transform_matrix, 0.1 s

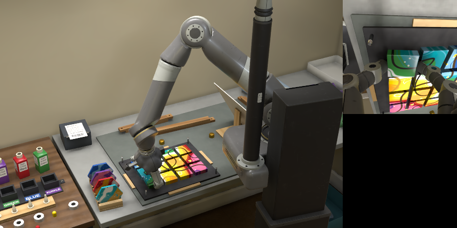R 266 408 54, 22 -16 -96, 96 19 19, 52, tips 0 -34 175, 30 124 157, 0 41 179, -30 125 157. Base. Camera -1338 772 1363, 82 -23 -52, -27 -96 -1
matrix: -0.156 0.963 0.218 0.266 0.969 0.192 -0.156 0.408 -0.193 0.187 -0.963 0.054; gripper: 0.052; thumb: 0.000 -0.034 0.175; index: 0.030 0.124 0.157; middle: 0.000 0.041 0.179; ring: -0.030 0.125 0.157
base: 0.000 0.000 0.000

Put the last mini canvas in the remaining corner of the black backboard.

matrix: -0.156 0.963 0.218 0.266 0.969 0.192 -0.156 0.407 -0.193 0.187 -0.963 0.055; thumb: 0.000 -0.035 0.175; middle: 0.000 0.043 0.179
